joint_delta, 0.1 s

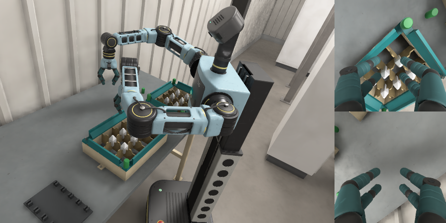R joints 107 47 -109 82 107 -83 20, 541 -261 152, -2 8 -100, 98 20 0, 36, tips 19 -26 131, 19 26 131, -19 27 131, -19 -26 131. L joints 86 13 -81 95 -93 99 -85, 417 -22 150, -1 1 -100, -97 -23 1, 37, tips 18 26 131, 19 -27 131, -19 -27 131, -19 27 131. Torso joints 705. Base. Camera 358 817 760, -13 -81 -57, -98 4 17

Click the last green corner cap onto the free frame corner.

R489463495410475487450500t500500500i500500499m500500500r500500500 L503476499475493492489501i500500500m500501499r500500500 B500500500
